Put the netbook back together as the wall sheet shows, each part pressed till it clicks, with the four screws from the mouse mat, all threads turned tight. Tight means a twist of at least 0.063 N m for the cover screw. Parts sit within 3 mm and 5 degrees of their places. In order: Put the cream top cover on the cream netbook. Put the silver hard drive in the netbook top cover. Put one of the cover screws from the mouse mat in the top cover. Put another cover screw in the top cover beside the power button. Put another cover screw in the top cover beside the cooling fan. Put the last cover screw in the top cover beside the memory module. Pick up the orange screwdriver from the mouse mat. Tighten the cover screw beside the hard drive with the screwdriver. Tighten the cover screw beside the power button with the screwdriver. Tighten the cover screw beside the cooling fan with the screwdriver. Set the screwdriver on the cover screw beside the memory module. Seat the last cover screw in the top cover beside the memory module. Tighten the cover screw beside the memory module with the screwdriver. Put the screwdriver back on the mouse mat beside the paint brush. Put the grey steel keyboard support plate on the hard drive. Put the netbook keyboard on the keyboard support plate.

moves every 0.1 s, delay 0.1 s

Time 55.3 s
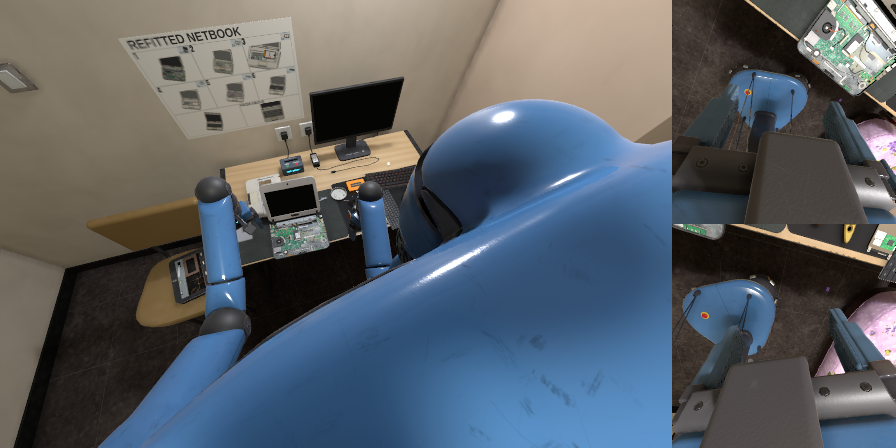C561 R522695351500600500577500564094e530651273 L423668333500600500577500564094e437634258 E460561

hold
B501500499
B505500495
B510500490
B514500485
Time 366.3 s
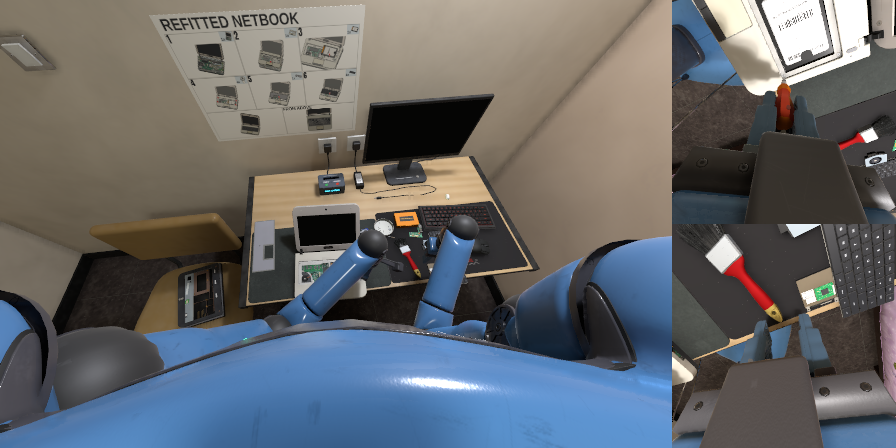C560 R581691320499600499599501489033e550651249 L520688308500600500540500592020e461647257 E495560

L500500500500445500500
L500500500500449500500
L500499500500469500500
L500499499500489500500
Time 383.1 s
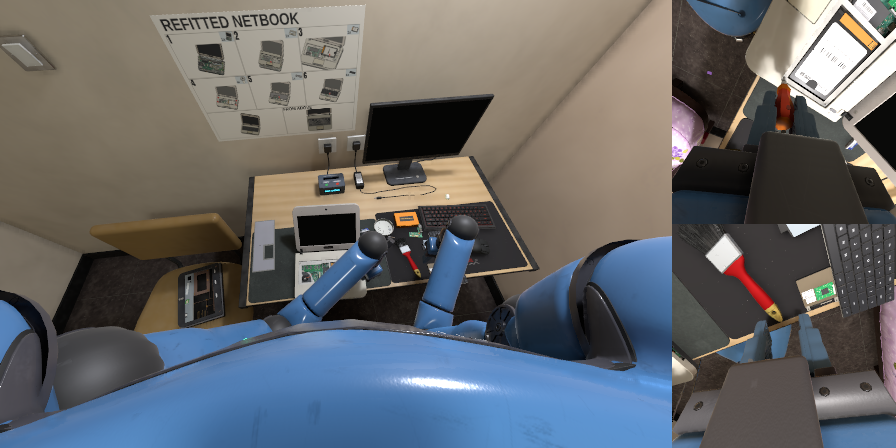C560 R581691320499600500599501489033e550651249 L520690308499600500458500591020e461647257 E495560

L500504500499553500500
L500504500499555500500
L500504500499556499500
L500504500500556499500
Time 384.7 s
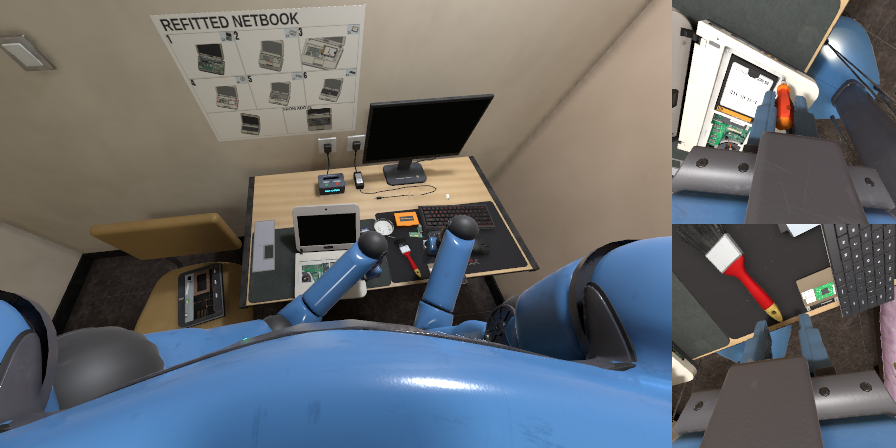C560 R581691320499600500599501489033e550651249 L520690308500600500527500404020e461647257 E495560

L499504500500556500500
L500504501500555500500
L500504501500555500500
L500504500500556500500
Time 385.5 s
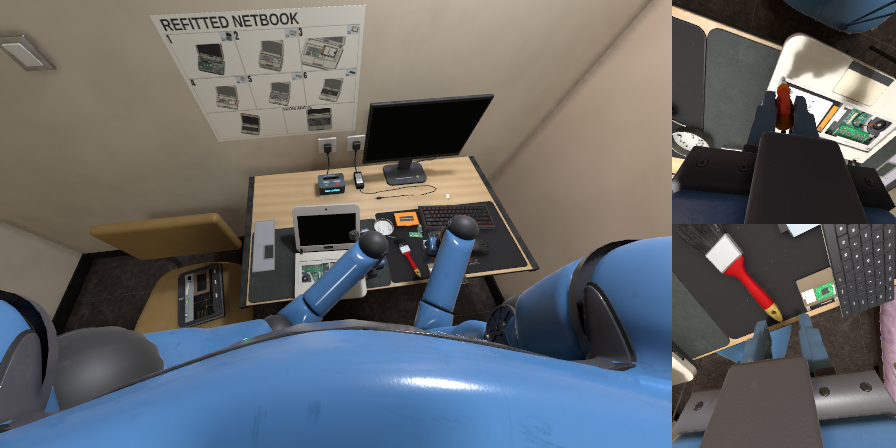C560 R581691320499600499599501489033e550651249 L520690308499600500401499483020e462647257 E495560

L500503500500556500500
L500503500500552500500
L500498500500532500500
L500493500500508499500
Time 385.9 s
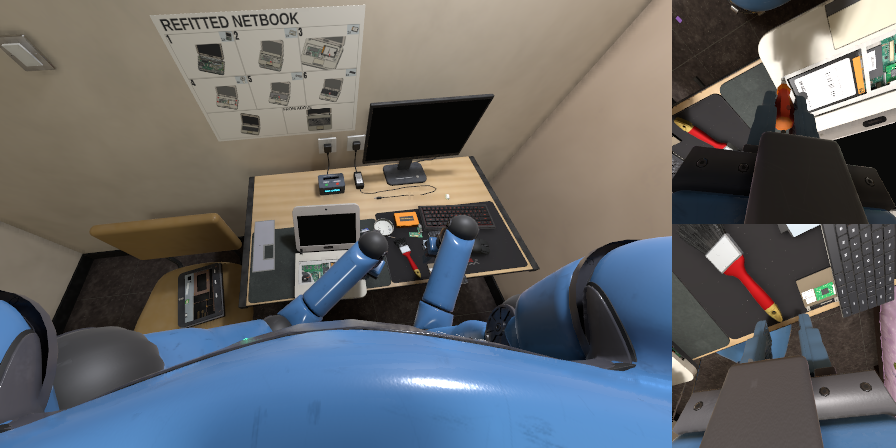C560 R581691320499600499599501489033e550651249 L520690308499600500417499556020e461647257 E495560

L500493501500479500500
L500497500500456500500
L500499500500447500500
L500500500500446500500
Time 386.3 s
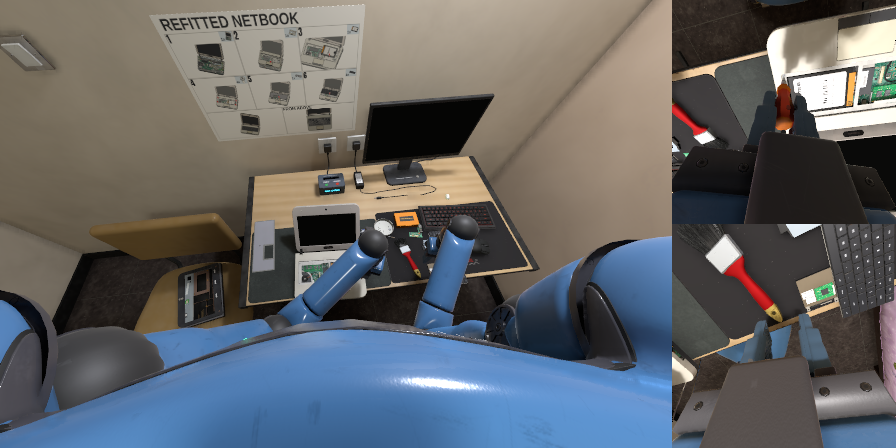C560 R581691320499600499599501489033e550651249 L520688308500600500402500519020e461647257 E495560

L500500500500446500500
L500500500500446500500
L500500500500445500500
L500500499500445501500
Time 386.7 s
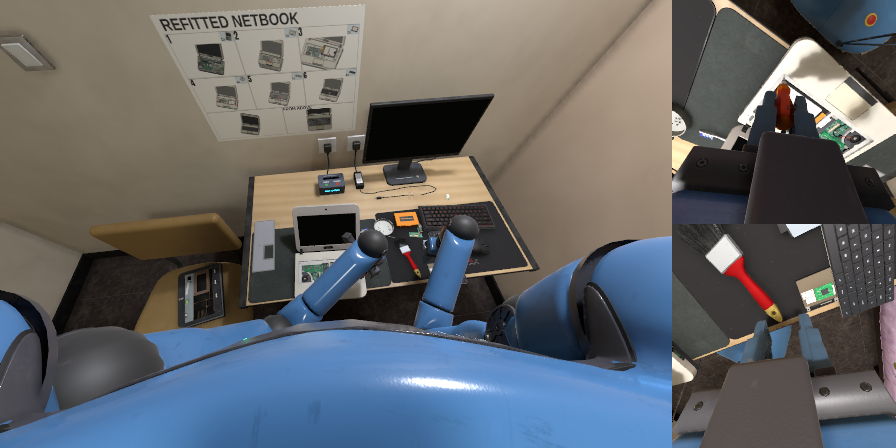C560 R581691320499600499599501489033e550651249 L520688308500600500420500440020e461647257 E495560

L500500499500446501500
L500500500501446500500
L500500500501445500500
L500500500500445500500
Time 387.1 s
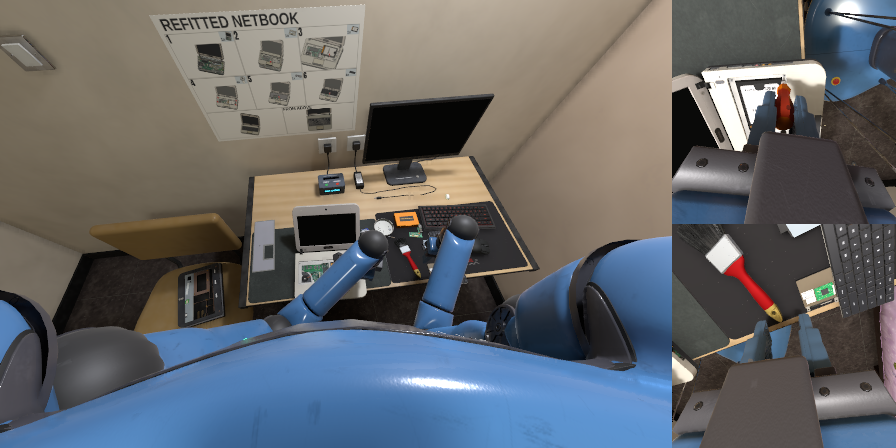C560 R581691320499600499599501489033e550651249 L520688308500600500491500400020e461647257 E495560

L500499500500446500500
L500499500500446500500
L500500500500445500500
L500500500500445500500
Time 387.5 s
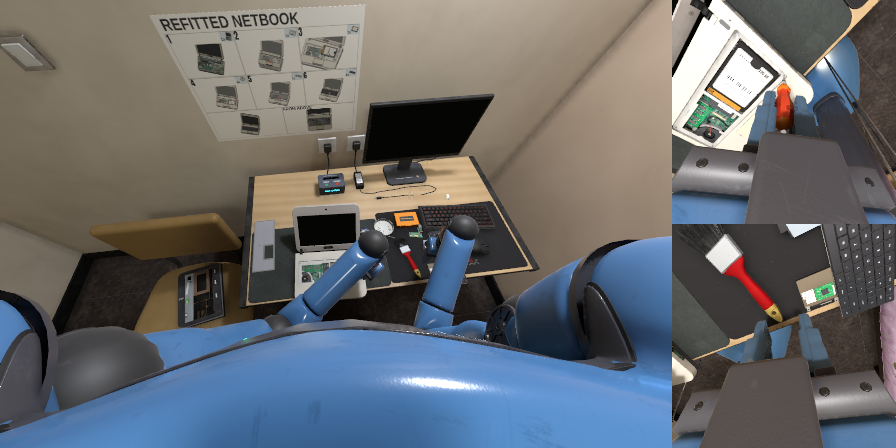C560 R581691320499600499599501489033e550651249 L520688308499600500568500426020e461647257 E495560

L500500500500445500500
L500500500500446500500
L500500500501446500500
L500500500501445500500
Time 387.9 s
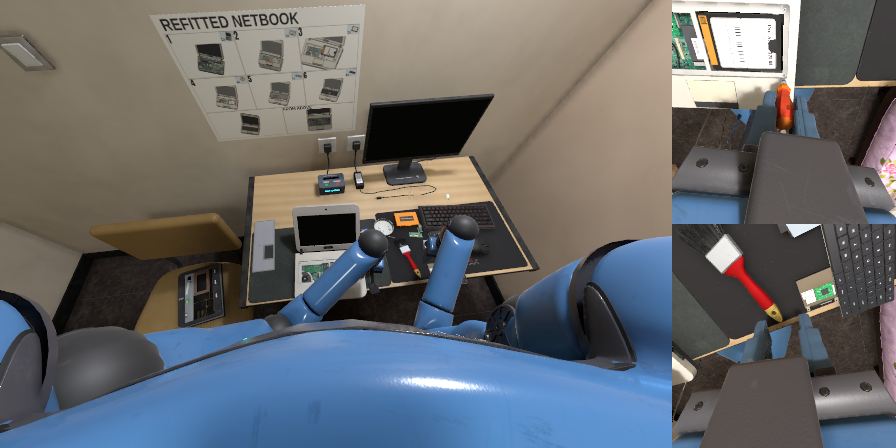C560 R581691320499600499599501489033e550651249 L520688308499600500600501501020e462647257 E495560

L499500499500445500500
L499500499500445500500
L500500500500446500500
L500499500500446500500
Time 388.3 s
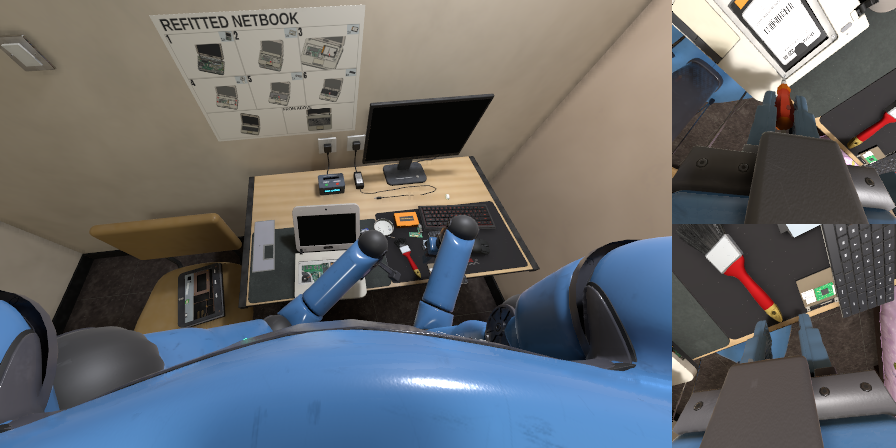C560 R581691320499600499599501489033e550651249 L520689308500600500566501575020e461647257 E495560

L500499500501445500500
L500500500501445500500
L500500500500445500500
L500500500500449500500
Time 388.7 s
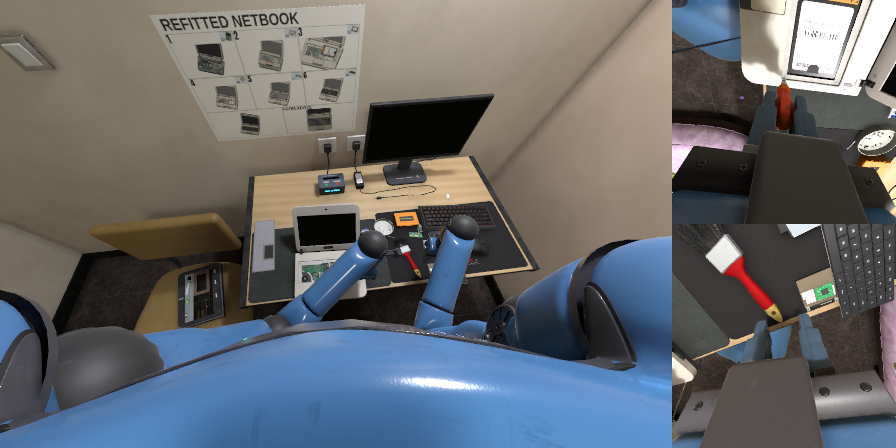C560 R581691320499600499599501489033e550651249 L520689308500600500488500599020e461647256 E495560

L500500500500469500500
L500500500500490500500
hold
hold
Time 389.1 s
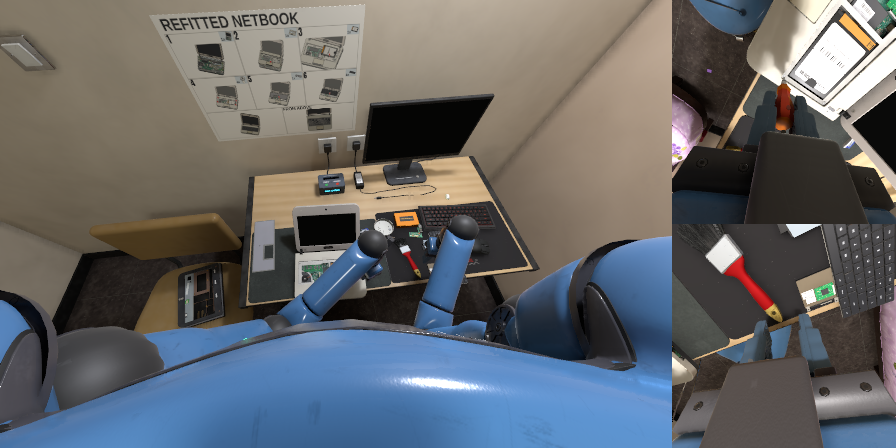C560 R581691320499600499599501489033e550651249 L520689308500600500452500588020e461647257 E495560

L500501499500500500500
L499503499
L499504499
L500504500
hold
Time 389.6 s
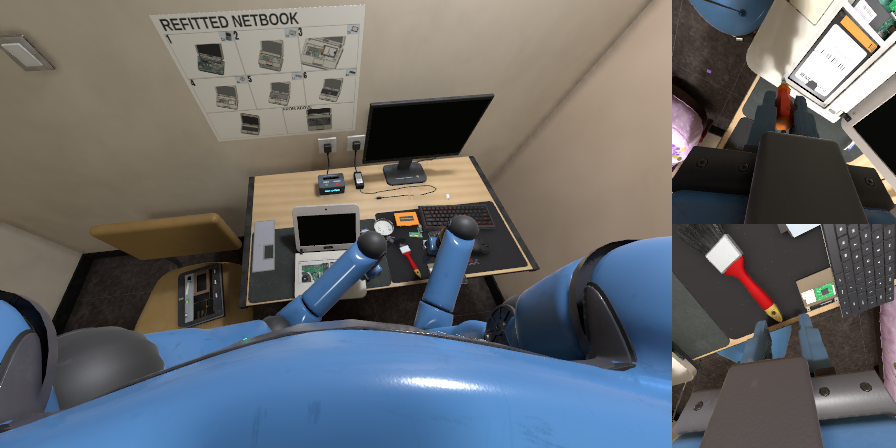C560 R581691320499600499599501489033e550651249 L520690308500600500452500588020e461647256 E495560

hold
hold
hold
L500499500
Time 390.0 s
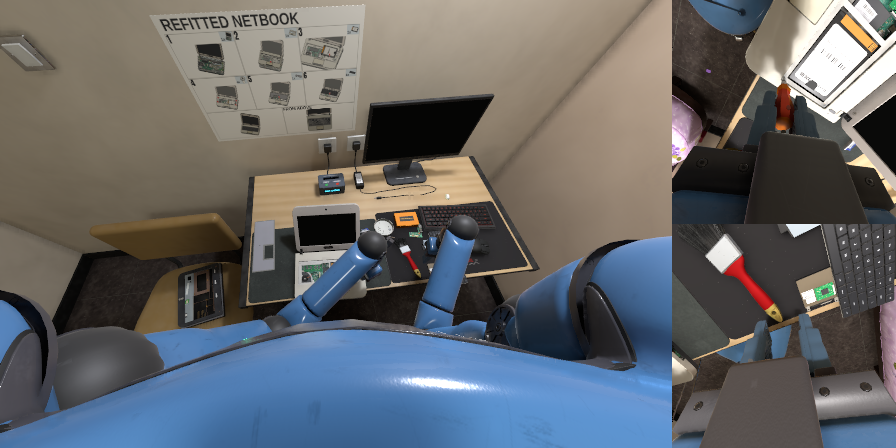C560 R581691320499600499599501489033e550651249 L520690308500600500452500588020e461647256 E495560

L500497500
hold
L500499500
L500501500
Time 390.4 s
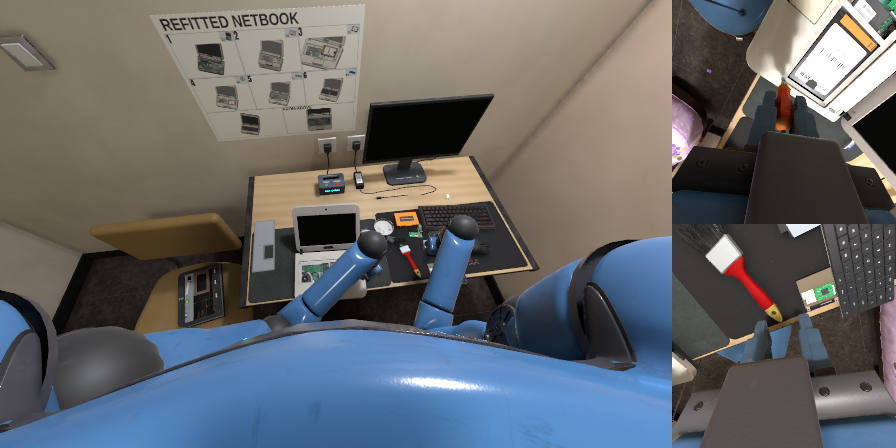C560 R581691320499600499599501489033e550651249 L520690308500600500452500588020e461647256 E495560

L500503500
hold
hold
L500502500
L500504500500503500500
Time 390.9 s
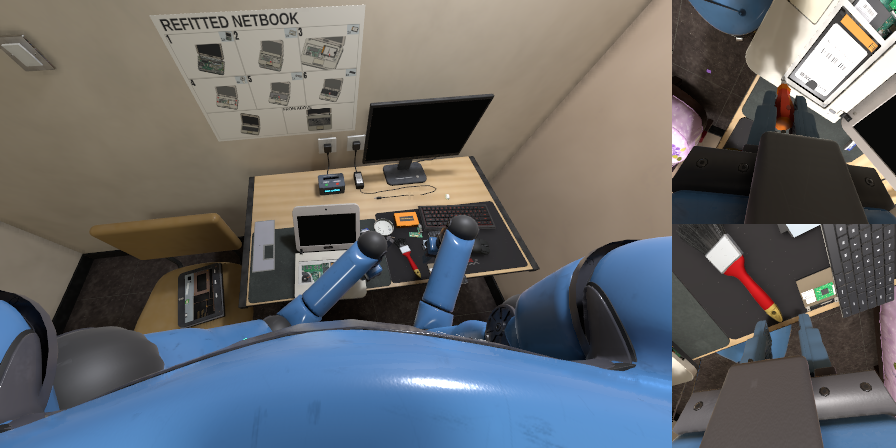C560 R581691320499600499599501489033e550651249 L520690308500600500452500588020e461647256 E495560

L500504500500523500500
L500504500500544500500
L500504500500553500500
L499504500500555500500
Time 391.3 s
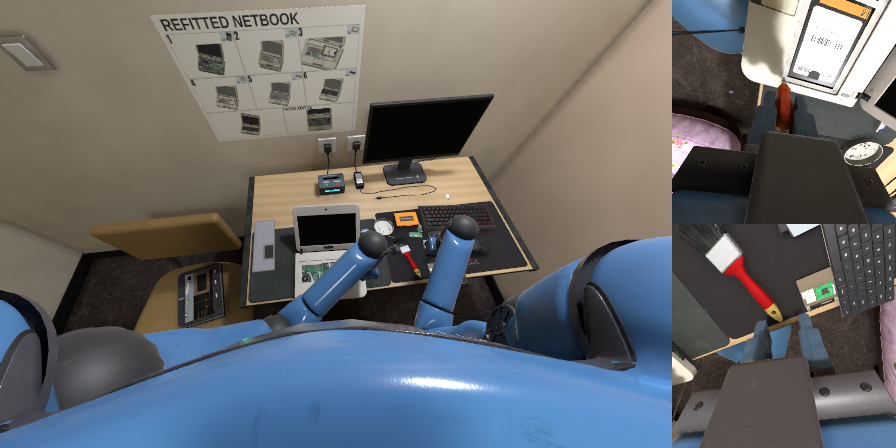C560 R581691320499600500599501489033e550651249 L520690308500600500494500600020e461647257 E495560

L499504500500555500500
L499504500499555500500
L500504500499556500500
L500504500500556500500
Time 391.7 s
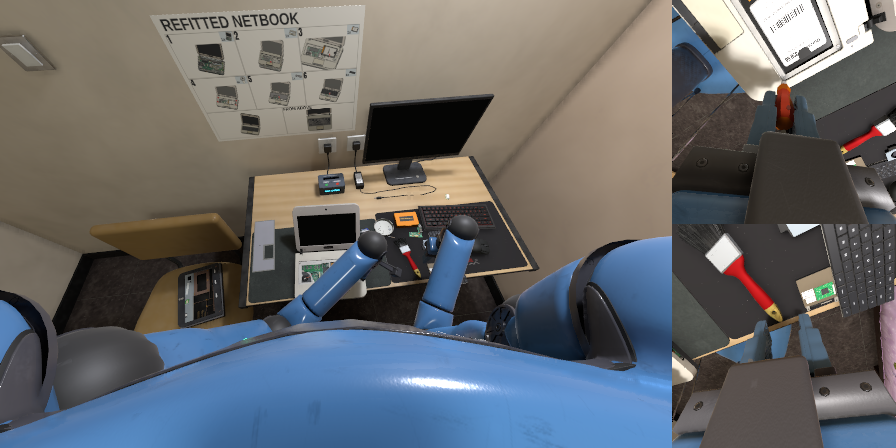C560 R581691320499600499599501489033e550651249 L520690308500600500570500572020e461647257 E495560

L499504500500555500500
L499504500500555500500
L499504500500555500500
L499504500500555501500
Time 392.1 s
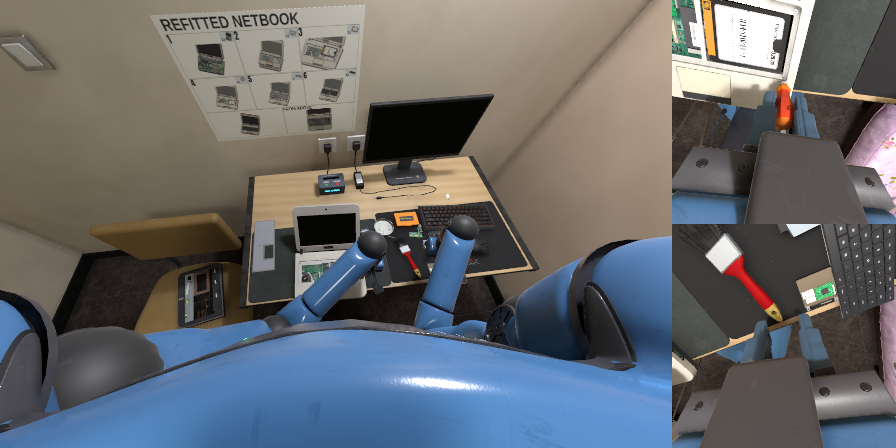C560 R581691320499600500599501489033e550651249 L520690308500600500600500496020e461647257 E495560

L499504500500555501500
L499504500500556500500
L499504500500556500500
L499504500500555501500
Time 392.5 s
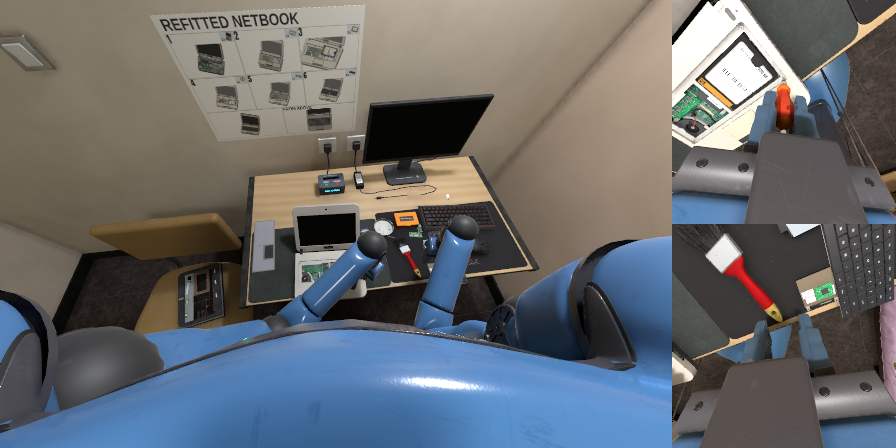C560 R581691320499600500599501489033e550651249 L520690308500600500564500423020e461647257 E495560

L499504500500555501500
L499504500500555500500
L499504500500555500500
L499504500500556500500
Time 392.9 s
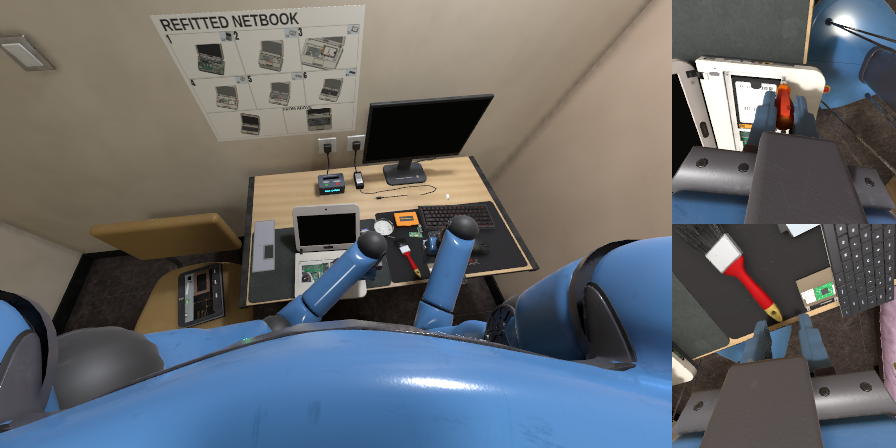C560 R581691320499600500599501489033e550651249 L520690308500600500487500401020e461647257 E495560

L499504500500556500500
L500504500500555500500
L500504500500555500500
L500504500500553500500
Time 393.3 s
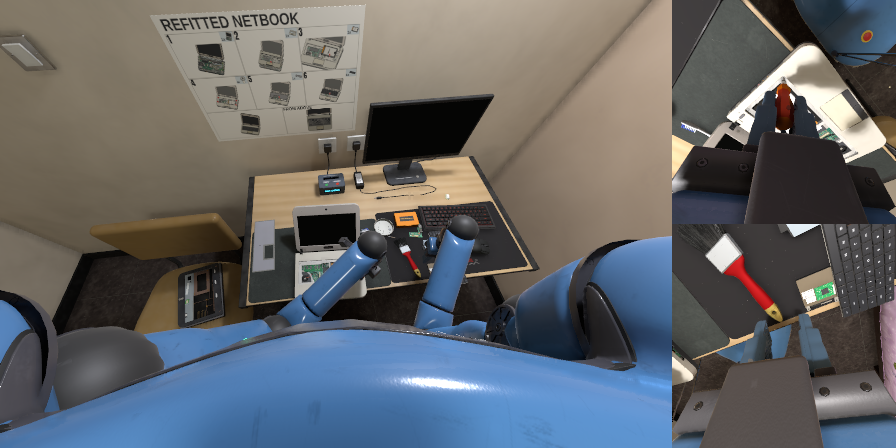C560 R581691320499600500599501489033e550651249 L520690308500600500418500443020e461647257 E495560

L499504500500544500500
L499504500500534500500
L500504500500530500500
L500504500500529500500
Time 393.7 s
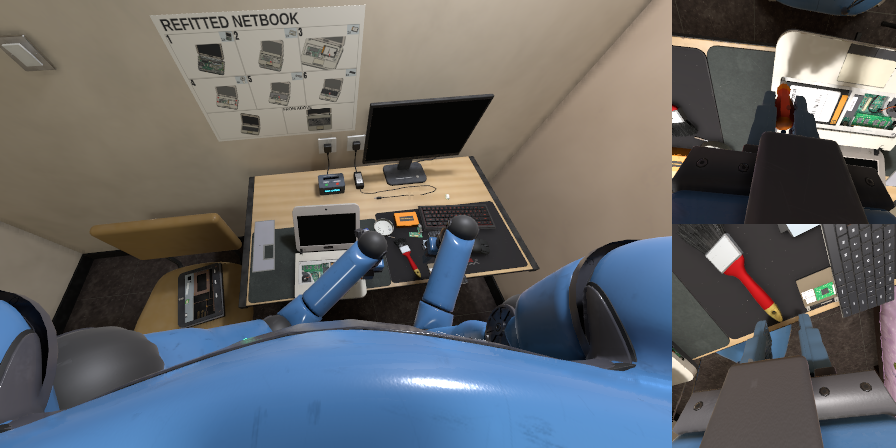C560 R581691320499600499599501489033e550651249 L520690308500600500400500502020e461647257 E495560

L500504500500528500500
L500504500500528500500
L499504500500529500500
L499504500500527500500
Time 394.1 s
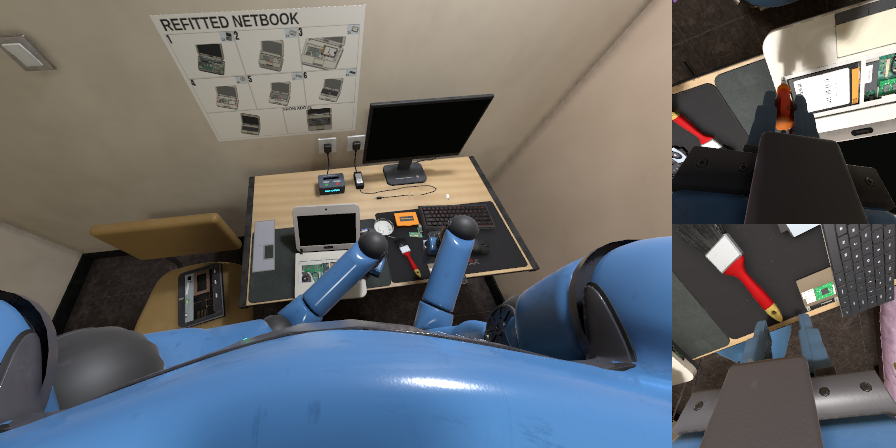C560 R581691320499600499599501489033e550651249 L520690308499600500410499543020e461647257 E495560

L499504500500516500500
L500504500500506500500
hold
hold
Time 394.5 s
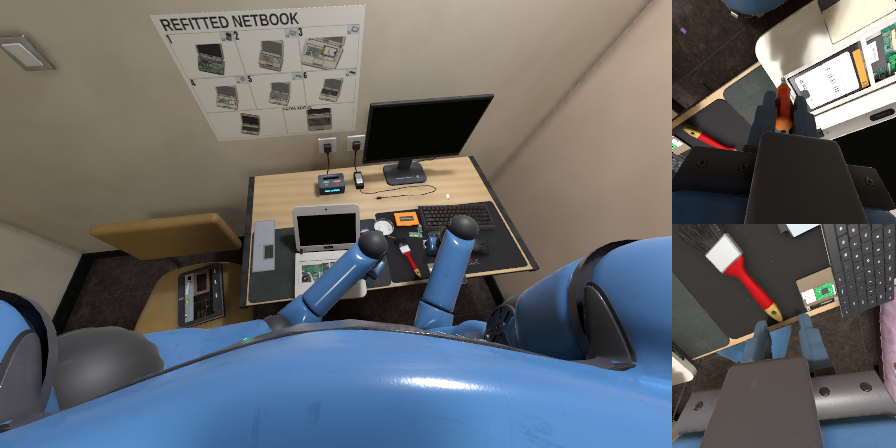C560 R581691320499600500599501489033e550651249 L520690308499600500420499559020e461647257 E495560

L499504500500504500500
L499505500500507500500
hold
L500505500500502500500
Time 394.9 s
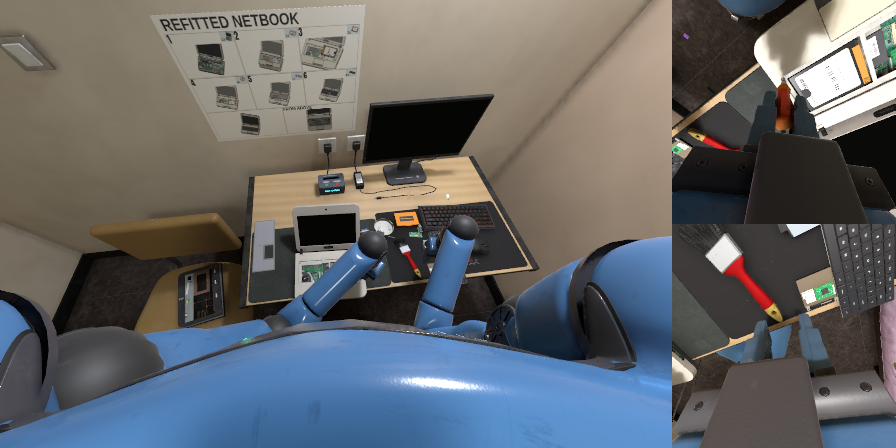C560 R581691320499600500599501489033e550651249 L520690308500600500423500564020e461647257 E495560

hold
hold
L499499500
L499494500
L500494500
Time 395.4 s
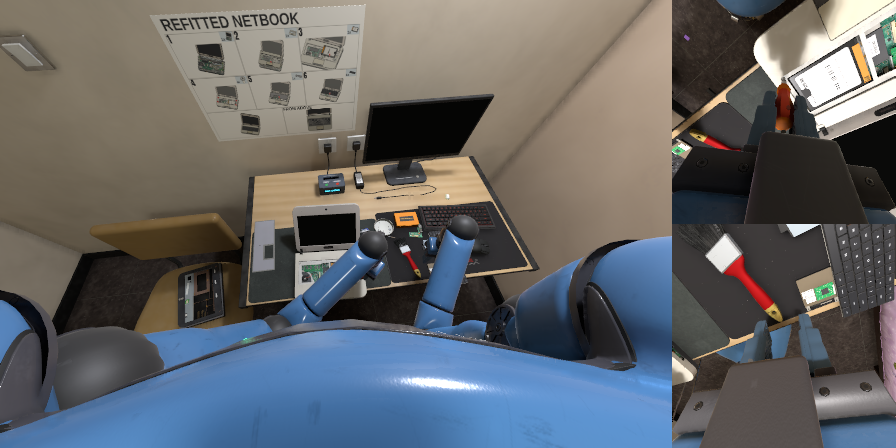C560 R581691320499600499599501489033e550651249 L520690308500600500424500565020e461647257 E495560

hold
hold
L500499500500479500500
L500499500500458500500
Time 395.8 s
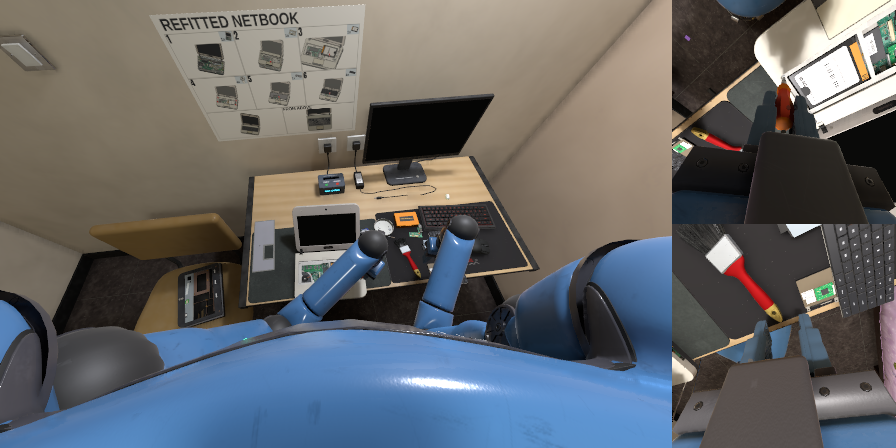C560 R581691320499600499599501489033e550651249 L520689308500600500424500565020e461647257 E495560

L500500500500452500500
L500500500500452500500
L500500500500451500500
L500500500500451500500
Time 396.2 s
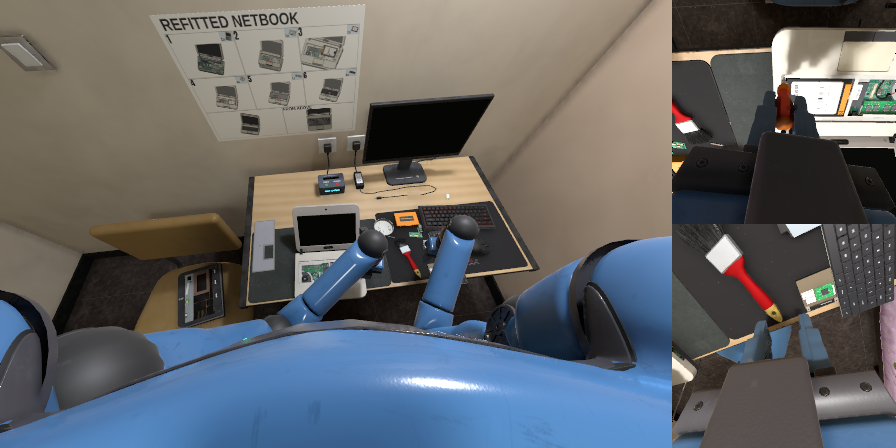C560 R581691320499600499599501489033e550651249 L520689308500600500400500502020e461647257 E495560

L500500499500452501500
L500500499500455501500
L500500500501472500500
L500500500500490500500
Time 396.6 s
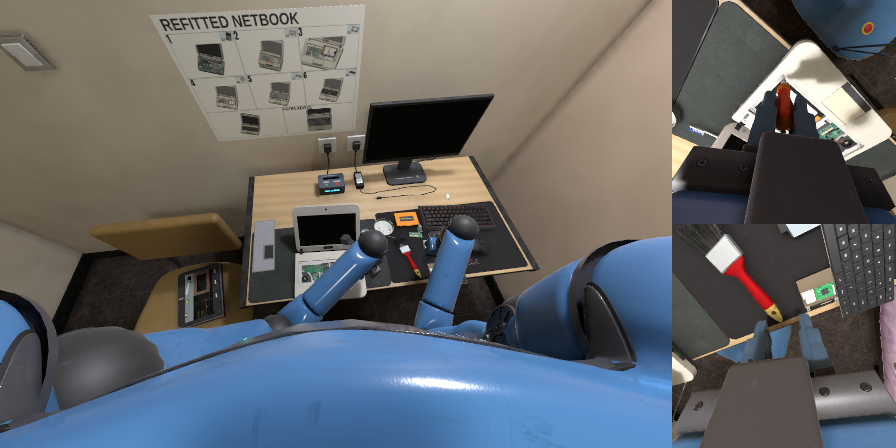C560 R581691320499600499599501489033e550651249 L520689308499600500424499435020e461647257 E495560

hold
L500499500500500500500
hold
L500502500
L500504500
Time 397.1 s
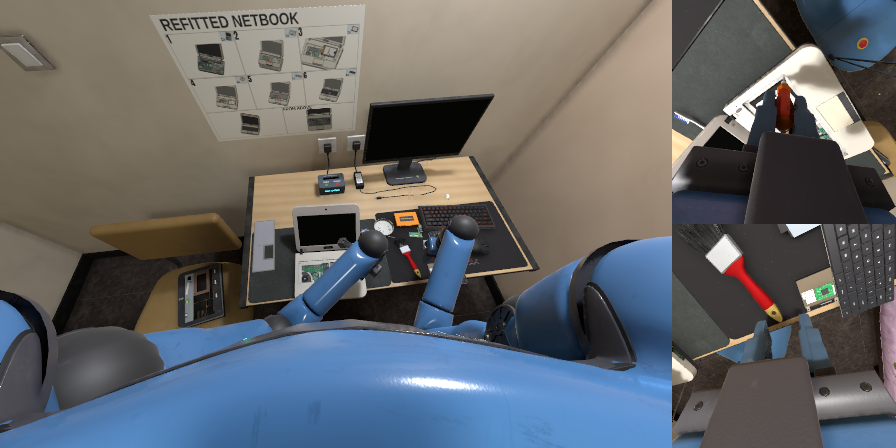C560 R581691320499600499599501489033e550651249 L520689308499600500430499428020e461647257 E495560

L499504500
L499504500
hold
L500501500
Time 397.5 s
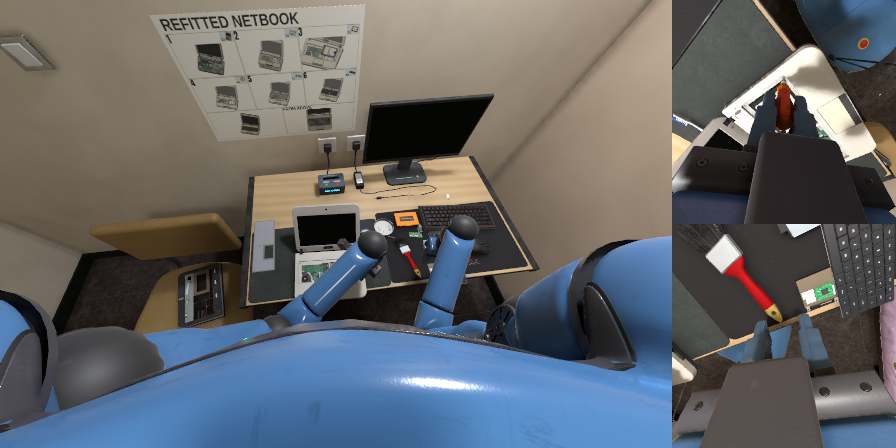C560 R581691320499600499599501489033e550651249 L520690308500600500430499428020e461647256 E495560

hold
hold
L500499500
L500498499
hold
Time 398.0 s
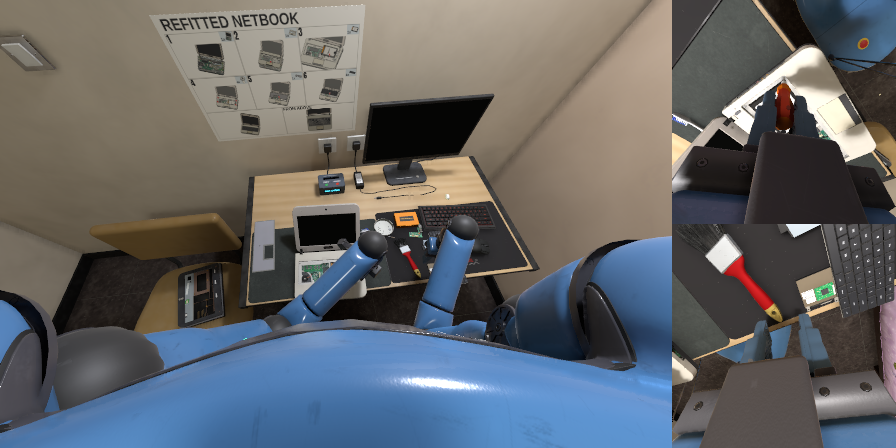C560 R581691320499600499599501489033e550651249 L520690308499600500430499428020e461647257 E495560

hold
L500501500
L501502500
L500502500
L500502500
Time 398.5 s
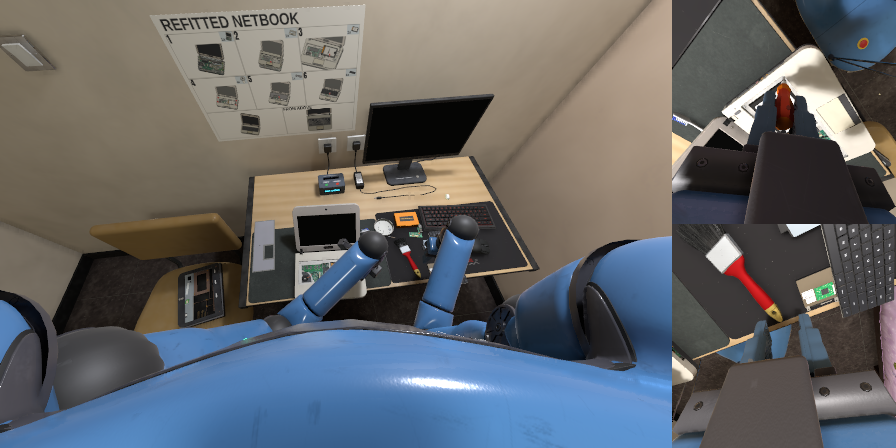C560 R581691320499600499599501489033e550651249 L520690308499600500430499428020e461647257 E495560

hold
hold
hold
hold
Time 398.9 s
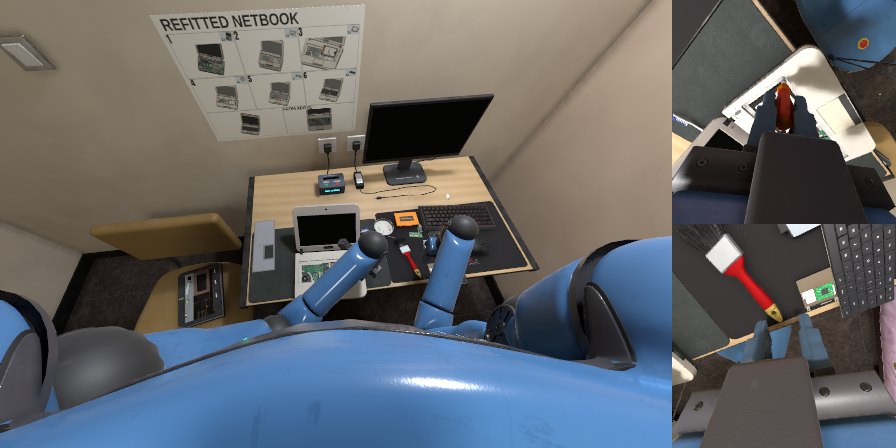C560 R581691320499600499599501489033e550651249 L520690308499600500430499428020e461647257 E495560

L500499500
L500498500
hold
hold
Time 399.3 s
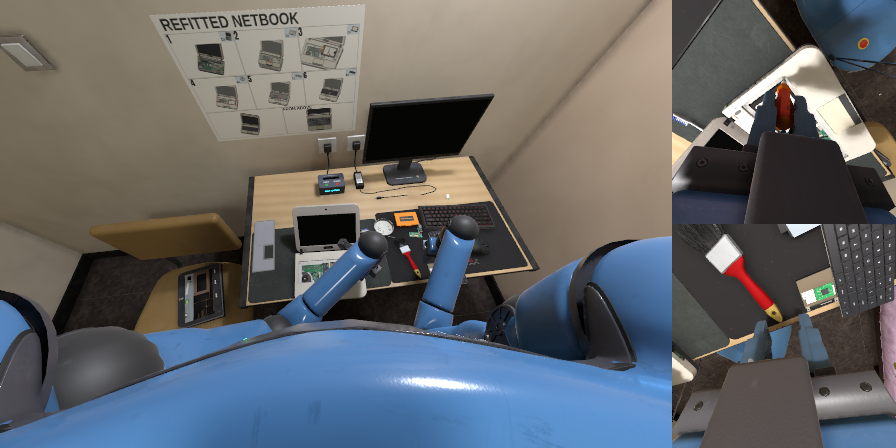C560 R581691320499600499599501489033e550651249 L520690308499600500430499428020e461647256 E495560

L500501500
L500502500
hold
L500501500
hold
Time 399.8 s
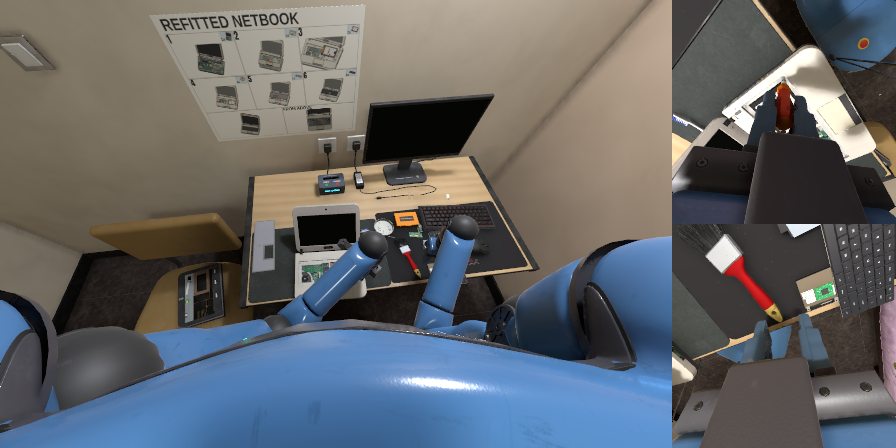C560 R581691320499600499599501489033e550651249 L520690308499600500430499428020e461647257 E495560

hold
L500503499
L500505499
L500505499500503500500
L500505499500507500500
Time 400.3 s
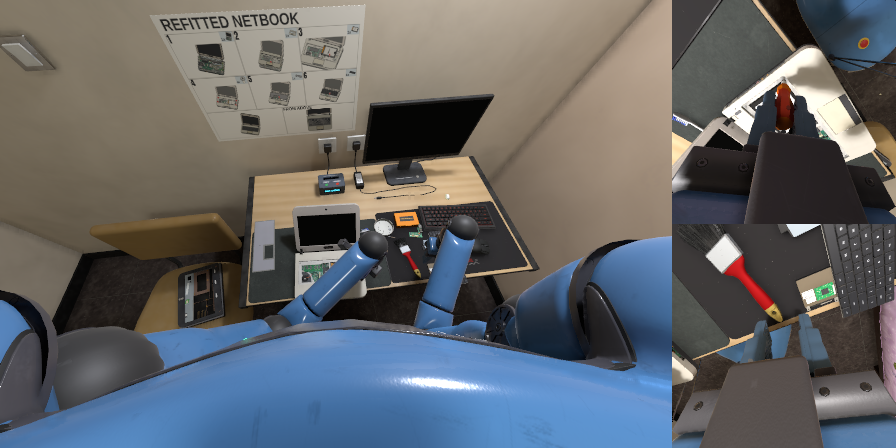C560 R581691320499600499599501489033e550651249 L520690308499600500430500428020e461647257 E495560

L500505499500516500500
L500505500499524499500
L500506500499527499500
L500506500500528500500
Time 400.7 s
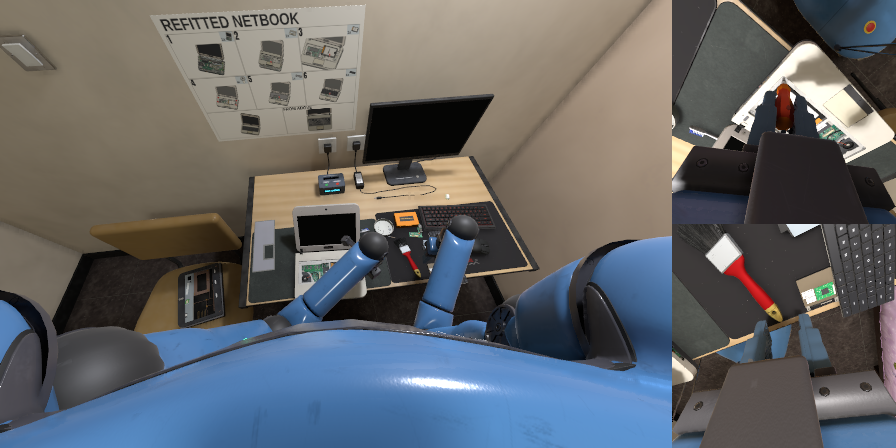C560 R581691320499600499599501489033e550651249 L520690308499600500416500446020e461647257 E495560

L499505499500529500500
L499505499499529500500
L499506499499528500500
L499506499500527500500
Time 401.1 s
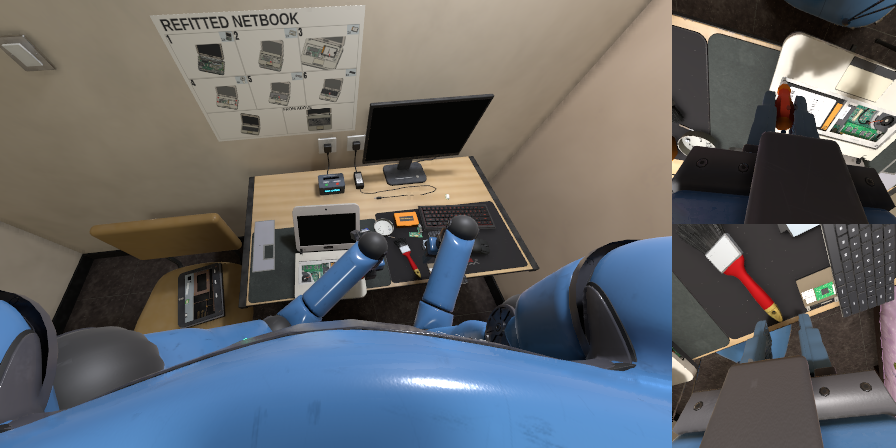C560 R581691320499600499599501489033e550651249 L520690308500600500401500485020e461647257 E495560

L499506499500517500500
hold
hold
L499500500
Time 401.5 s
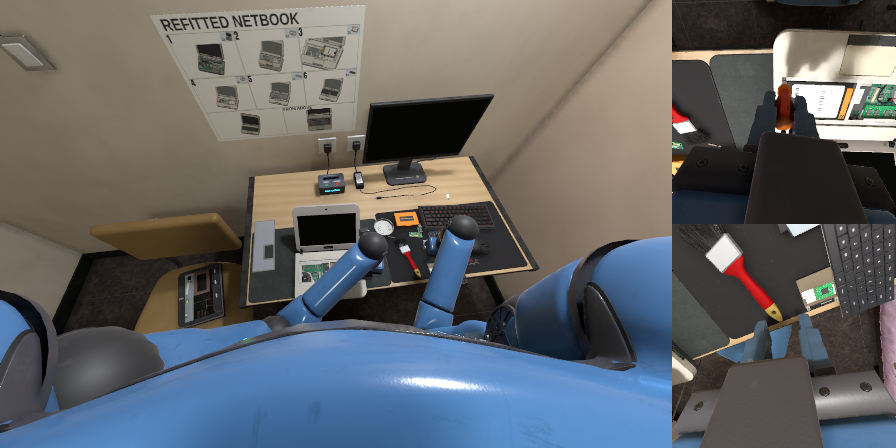C560 R581691320499600500599501489033e550651249 L520690308500600501400500509020e461647257 E495560

L499495500
L500494500
L500496500500501500500
hold
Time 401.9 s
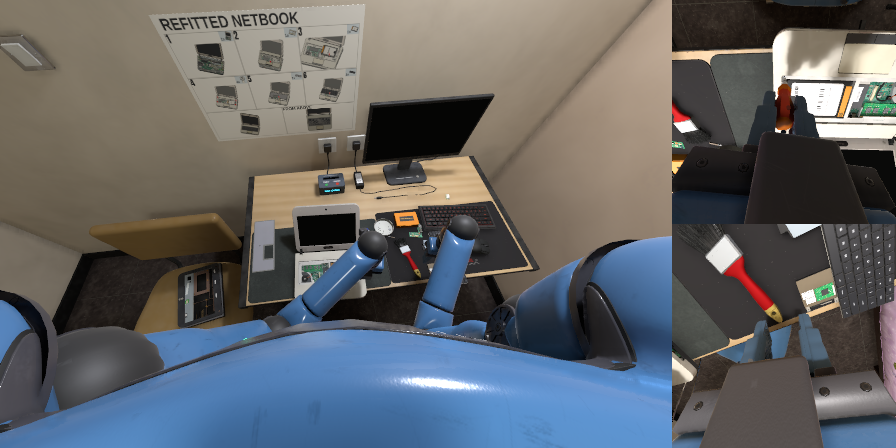C560 R581691320499600499599501489033e550651249 L520689307500600500400500510020e461647256 E495560

hold
L500498500500490500500
L500497500500479500500
L501495500500469500500
